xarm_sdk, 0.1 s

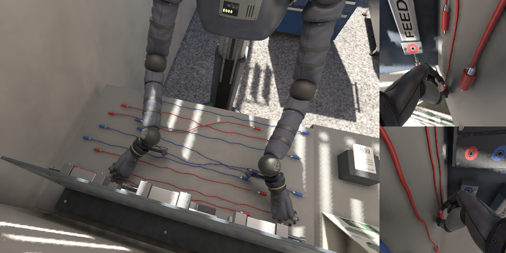R 599 -350 12, 6 -76 -64, 100 8 0, 10, tips 15 29 124, 15 65 126, 6 44 75, -10 40 66, -21 39 60. L 613 332 12, 10 76 -64, -99 13 0, 3, tips 15 -34 123, 16 -61 124, 6 -44 73, -10 -40 65, -21 -39 59. Base. Camera 780 11 848, -46 -13 -88, -24 97 -1
right.set_servo_cartesian([599.3, -349.8, 11.8, 179.9, 49.9, 94.7])
right.set_gripper_position(91)
right.move_thumb(14.6, 28.9, 124.1)
right.move_index(14.9, 64.7, 125.6)
right.move_middle(6.2, 43.7, 74.8)
right.move_ring(-9.7, 39.9, 66.4)
right.move_little(-21.2, 39.4, 60.0)
left.set_servo_cartesian([613.3, 332.3, 11.8, -179.9, 50.1, -97.2])
left.set_gripper_position(29)
left.move_thumb(15.2, -33.9, 123.1)
left.move_index(15.8, -60.6, 124.3)
left.move_middle(6.4, -43.8, 72.8)
left.move_ring(-9.6, -40.3, 64.9)
left.move_little(-21.1, -39.2, 58.6)
base.move(0.0, 0.0, 0.0)

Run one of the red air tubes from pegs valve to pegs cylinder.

right.set_servo_cartesian([599.1, -349.7, 10.7, 180.0, 49.8, 94.8])
right.set_gripper_position(94)
right.move_thumb(15.6, 28.9, 125.1)
right.move_index(15.5, 65.0, 125.7)
right.move_middle(6.1, 43.6, 74.8)
right.move_ring(-9.7, 39.9, 66.5)
right.move_little(-21.0, 39.4, 60.1)
left.set_servo_cartesian([613.1, 332.3, 10.7, -180.1, 50.1, -97.4])
left.set_gripper_position(0)
left.move_thumb(16.2, -40.9, 121.1)
left.move_index(16.8, -53.6, 122.3)
left.move_middle(6.4, -43.8, 69.8)
left.move_ring(-9.6, -40.2, 61.9)
left.move_little(-20.1, -39.2, 55.6)
